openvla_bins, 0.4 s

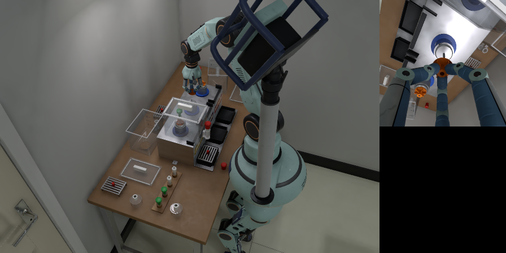R 12 -186 1650, 2 69 72, -93 -25 26, 11, tips 0 -14 146, 11 7 145, -12 6 146. Base. Camera 2078, -2 -69 -72

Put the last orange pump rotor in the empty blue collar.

127 144 145 128 128 128 0 128 128 128 128 128 128 128 128 128 128 128 128
